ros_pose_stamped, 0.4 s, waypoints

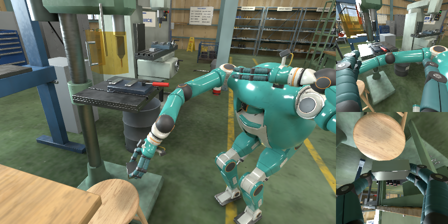R 768 -25 692, 55 -11 -83, 19 98 -1, 63, tips 0 -42 145, 12 38 146, -12 38 146. L 340 79 1082, 24 -97 -8, -97 -24 -4, 126, tips 0 75 145, 12 -74 147, -12 -74 147. Camera 926 543 1241, -43 -79 -44, -88 47 3
right_pose: {position: {x: 0.7682, y: -0.0252, z: 0.6918}, orientation: {x: 0.089, y: 0.952, z: -0.030, w: 0.293}}
right_gripper: {position: 0.0632}
right_thumb: {thumb_x: 0.0000, thumb_y: -0.0418, thumb_z: 0.1451}
right_index: {index_x: 0.0115, index_y: 0.0385, index_z: 0.1460}
right_middle: {middle_x: -0.0115, middle_y: 0.0383, middle_z: 0.1464}
left_pose: {position: {x: 0.3395, y: 0.0790, z: 1.0821}, orientation: {x: 0.570, y: -0.463, z: 0.544, w: 0.407}}
left_gripper: {position: 0.1261}
left_thumb: {thumb_x: 0.0000, thumb_y: 0.0751, thumb_z: 0.1454}
left_index: {index_x: 0.0115, index_y: -0.0740, index_z: 0.1466}
left_middle: {middle_x: -0.0115, middle_y: -0.0740, middle_z: 0.1466}

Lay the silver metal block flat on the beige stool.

right_pose: {position: {x: 0.7696, y: -0.0254, z: 0.5991}, orientation: {x: 0.088, y: 0.951, z: -0.030, w: 0.294}}
right_gripper: {position: 0.0487}
right_thumb: {thumb_x: 0.0000, thumb_y: -0.0048, thumb_z: 0.1341}
right_index: {index_x: 0.0115, index_y: 0.0084, index_z: 0.1390}
right_middle: {middle_x: -0.0115, middle_y: 0.0041, middle_z: 0.1373}
left_pose: {position: {x: 0.3567, y: 0.0753, z: 0.9738}, orientation: {x: 0.580, y: -0.454, z: 0.530, w: 0.420}}
